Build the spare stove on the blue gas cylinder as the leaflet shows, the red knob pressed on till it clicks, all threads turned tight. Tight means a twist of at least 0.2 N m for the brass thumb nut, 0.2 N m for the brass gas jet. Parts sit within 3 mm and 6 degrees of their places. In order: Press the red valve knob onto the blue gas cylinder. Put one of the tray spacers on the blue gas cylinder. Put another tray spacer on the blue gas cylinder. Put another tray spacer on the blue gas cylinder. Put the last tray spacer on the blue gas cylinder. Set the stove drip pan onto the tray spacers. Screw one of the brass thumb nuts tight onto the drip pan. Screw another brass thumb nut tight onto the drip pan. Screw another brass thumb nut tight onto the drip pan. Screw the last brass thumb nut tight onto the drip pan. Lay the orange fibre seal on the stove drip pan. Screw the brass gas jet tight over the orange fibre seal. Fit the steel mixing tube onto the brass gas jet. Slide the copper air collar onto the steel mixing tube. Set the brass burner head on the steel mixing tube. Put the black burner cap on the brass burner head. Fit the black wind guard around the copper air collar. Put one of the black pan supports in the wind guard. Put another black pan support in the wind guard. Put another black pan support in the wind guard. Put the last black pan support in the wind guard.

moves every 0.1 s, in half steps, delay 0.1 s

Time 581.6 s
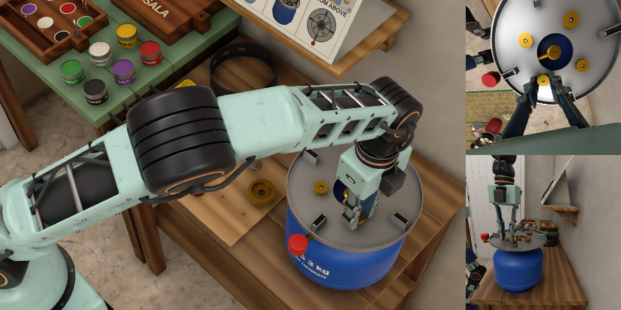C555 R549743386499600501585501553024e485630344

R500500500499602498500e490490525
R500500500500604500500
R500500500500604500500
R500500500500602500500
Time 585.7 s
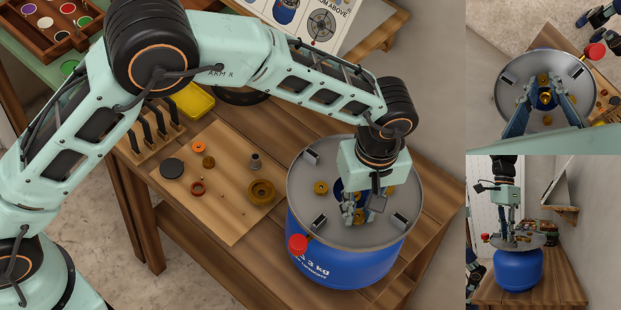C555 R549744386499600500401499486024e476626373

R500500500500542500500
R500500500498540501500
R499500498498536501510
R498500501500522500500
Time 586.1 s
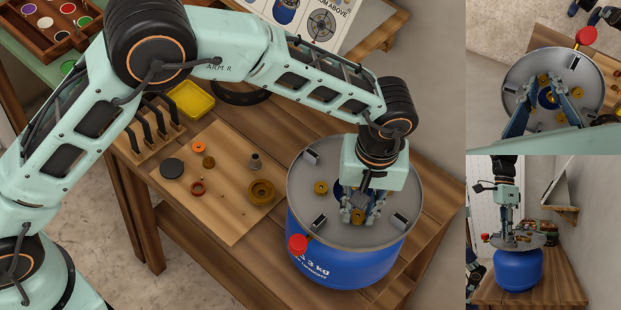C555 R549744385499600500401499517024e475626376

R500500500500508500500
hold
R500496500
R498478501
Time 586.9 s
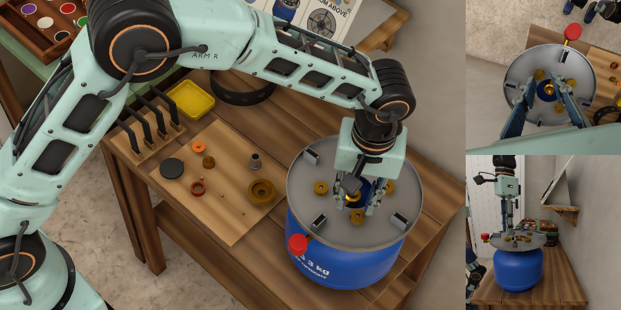C555 R544735390499600500402499519035e468621377

R429486572500480500507
R426494575500478500500
R426498575500478500500
R426504575498478501500
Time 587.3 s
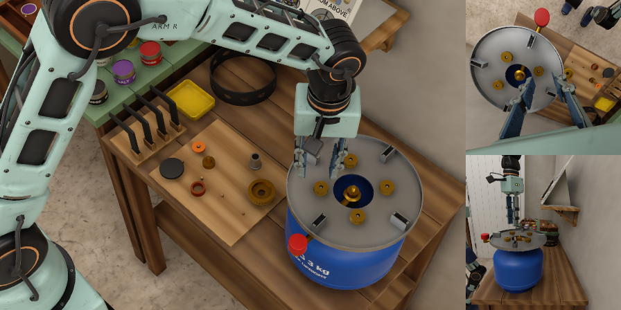C555 R528733407500600500400500503042e458616380

R426514575501480502500
R427524573501480502500
R427532573501478502500
R430542570500478500500
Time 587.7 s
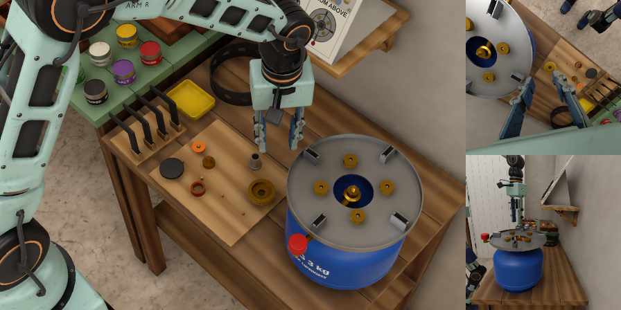C555 R514737421500600500401500489042e453615383

R434552568500478500500e497514531
R437558565501478502500
R442564561501478502500
R443572558502478499500
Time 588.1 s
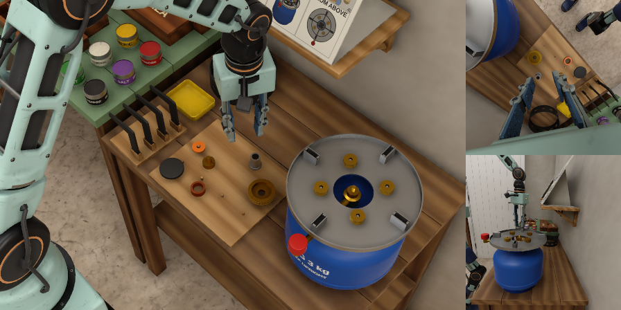C555 R500749436499600499404499473042e451618391

R446572555502480499500
R443576554503478501500
R450574553502478499500
R448574554502478499500
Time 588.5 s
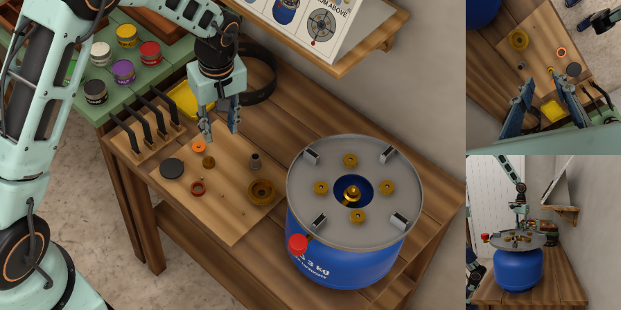C555 R488765447499600499410499457042e452626402

R448572554500480500500
R455566545500482500500
R466558534502486499500
R481542518502492499500
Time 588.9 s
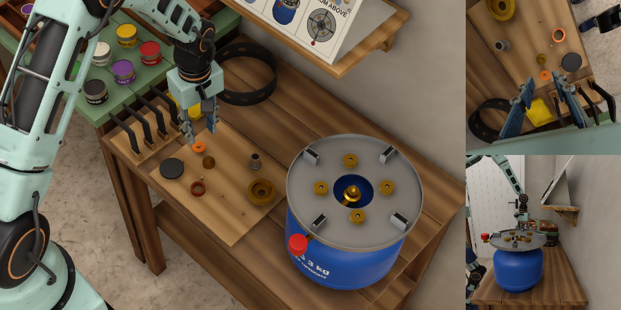C555 R477782459500600499417499444042e450639416

R491530505
R499516503
hold
hold
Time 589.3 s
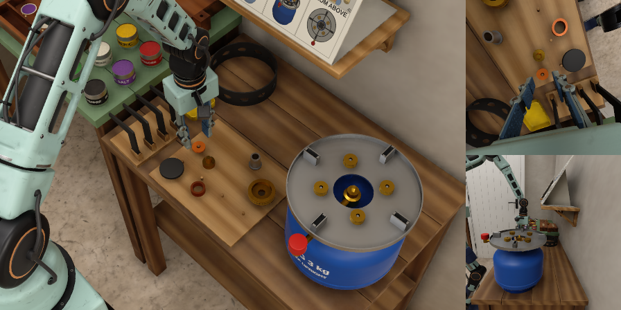C555 R475786460500600499418499443042e450642418

hold
R502518499
R502536499
R502538499
R500528500
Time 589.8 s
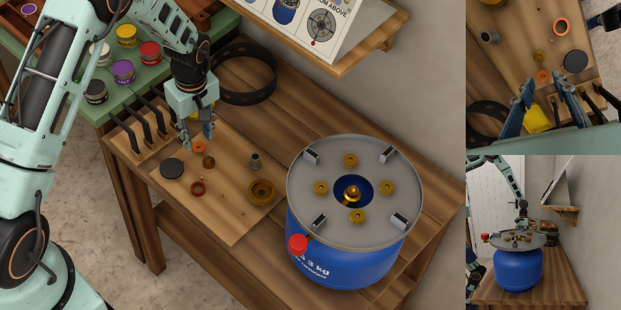C555 R476790460500600499418499443042e451645419

R500516500
hold
hold
R500500500500500500460
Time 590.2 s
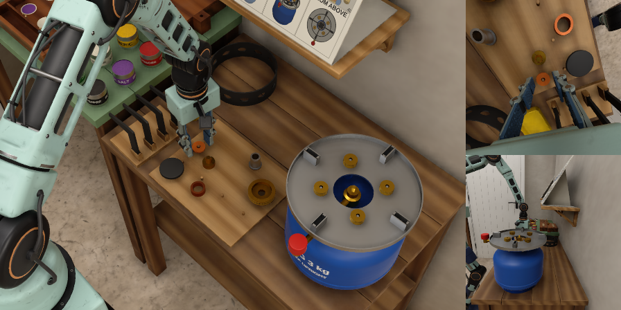C555 R476794460500600499418499443042e452648421

R500500500500500500460
R500500500500500500460
hold
hold
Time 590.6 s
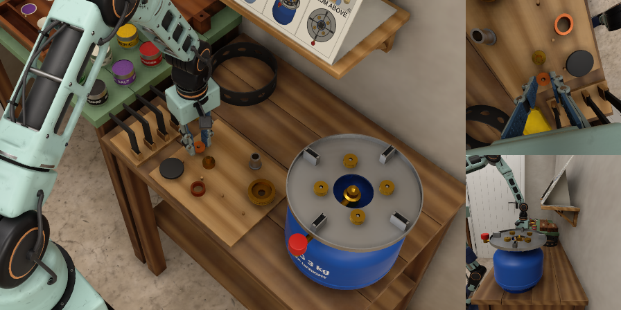C555 R476794460500600499418499443029e452648421

hold
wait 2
R500480500
R502456499
R507436491500496500500e502452467
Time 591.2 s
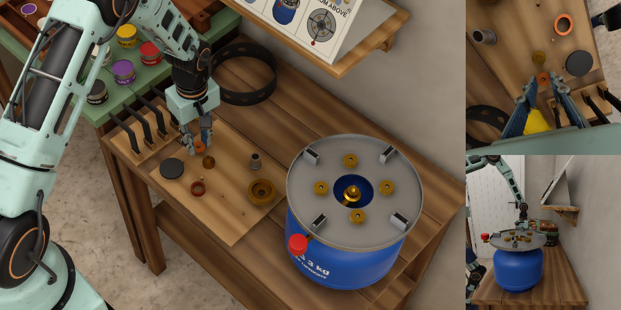C555 R476792460500600499418500443028e452647420

R516428481501490502500e509446456
R532424466501484502500e513444446
R542424452498476501500e519444437
R546426446498472501500e518450435
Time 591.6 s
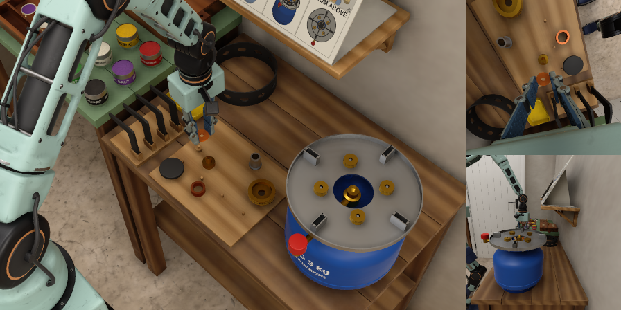C555 R480777456500600501422500437028e453635411

R548428447498472501500e515452434
R548428445498472501500e512456436
R549426445498472501500
R552430446498474501500
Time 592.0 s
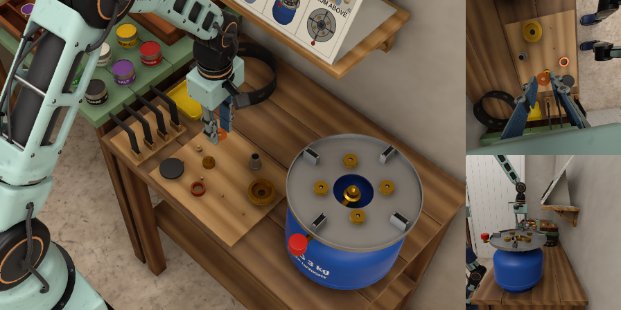C555 R491759442500600500440500420028e456622393

R556434444500472500500
R560440443500472500500
R566446443498472501500
R571454445498472501500
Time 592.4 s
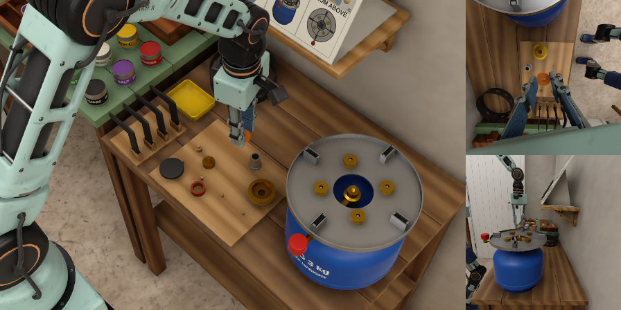C555 R502746431500600501455500410028e457617383

R576458441498472501500
R579468442500474500500
R583474443499472498500
R586484444499472498500
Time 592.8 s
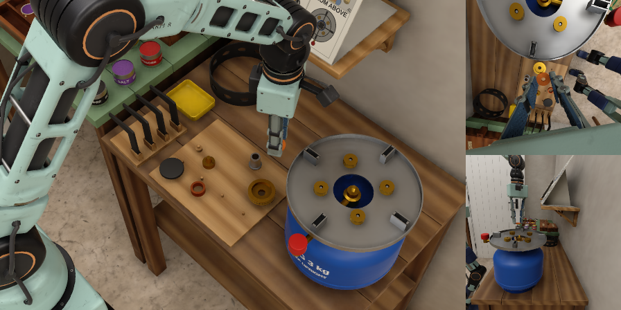C555 R521736417499600500478500403028e463617373

R587492447500472500500
R589498447500472500500
R586502450499474498500e550530474
R568508459499480498500
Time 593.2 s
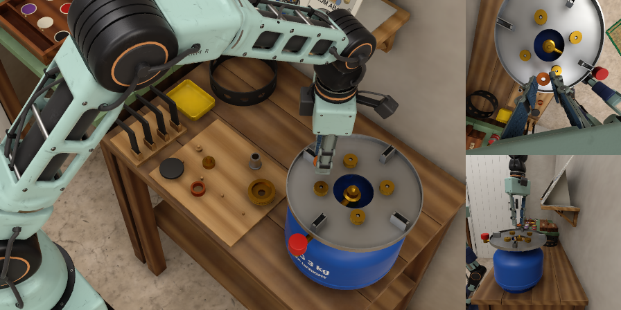C555 R537734407498600500497500400028e471621369

R551516470499486498500
R527522486499492498500
R509522496
R500514500
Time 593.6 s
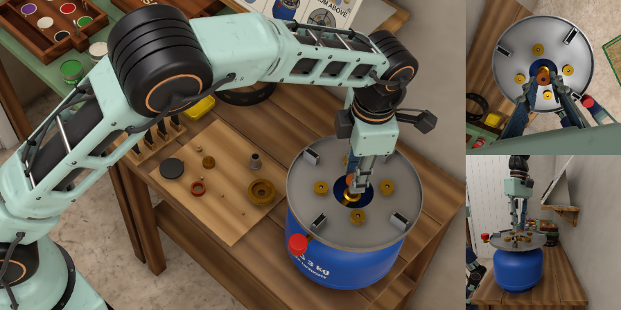C555 R549737400499600500508500400028e479626366

hold
R500500500
hold
hold
R500504500
